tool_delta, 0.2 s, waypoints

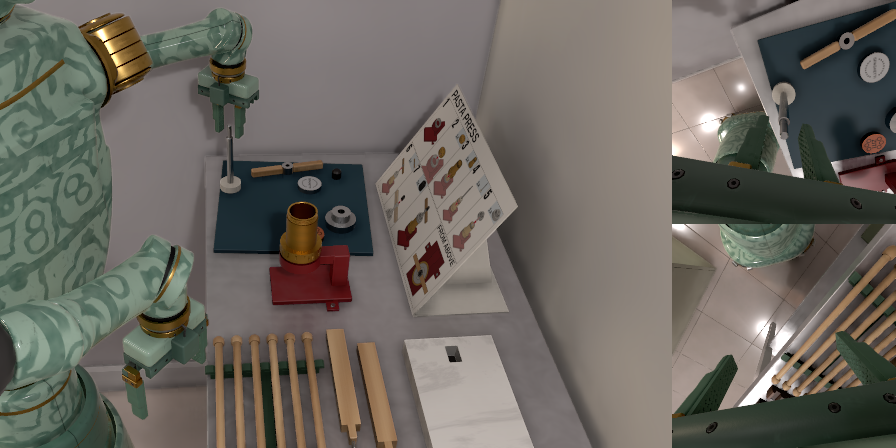R -171 890 724, 0 100 0, 54 0 84, 110. L -154 879 1363, 0 100 -1, 91 -1 -41, 34. Base. Camera 1039, 4 63 77, 100 -7 0

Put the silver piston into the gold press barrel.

R500500500 L501499528501500500500 B500500500
